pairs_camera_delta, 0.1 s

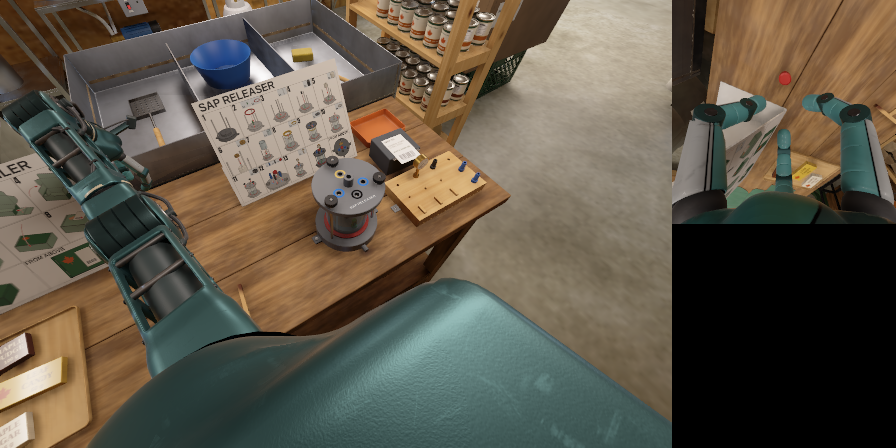R -493 -93 665, 0 54 84, 47 74 -48, 50, tips 0 -33 152, 29 17 152, -28 16 152. Base. Head -46 57. Camera 690, 0 -54 -84

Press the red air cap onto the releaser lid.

position x=+0 y=+13 z=+20 grip=+1 thumb thumb_x=+0 thumb_y=+0 thumb_z=+0 index index_x=+0 index_y=+0 index_z=+0 middle middle_x=+0 middle_y=+0 middle_z=+0 | base forward=+0 left=+0 turn_left=+0.0
